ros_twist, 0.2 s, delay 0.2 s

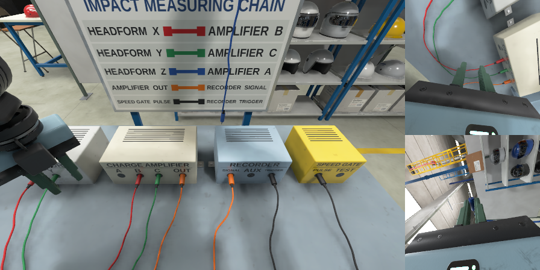R 574 -147 815, 99 1 17, 17 1 -99, 11. L 383 267 183, 0 0 -100, 76 -65 0, 29. Base. Head 0 44. Camera 213 0 467, 73 0 -69, 0 -100 0

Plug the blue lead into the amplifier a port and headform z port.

right_twist: {linear: {x: 0.000, y: 0.000, z: 0.000}, angular: {x: 0.00, y: 0.00, z: 0.00}}
right_gripper: {position: 0.000}
left_twist: {linear: {x: 0.000, y: 0.000, z: 0.000}, angular: {x: 0.00, y: 0.00, z: 0.00}}
left_gripper: {position: 0.029}
cmd_vel: {linear: {x: -0.062, y: 0.154}, angular: {z: 0.00}}
head: {pan: 0.00, tilt: 0.00}
